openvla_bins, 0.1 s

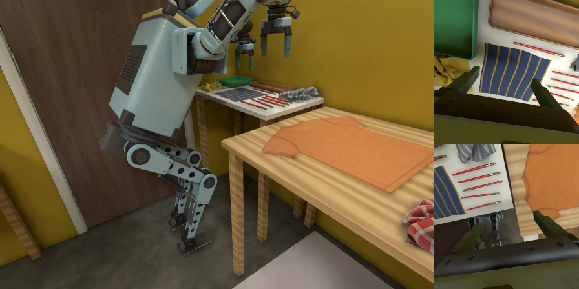R 227 -360 893, 6 89 44, 53 34 -77, 110. L 158 -450 1305, 6 89 44, 53 35 -77, 110. Base. Camera 1127, -6 -89 -44

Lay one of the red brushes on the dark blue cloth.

128 128 128 128 128 128 255 128 128 128 128 128 128 255 133 119 128
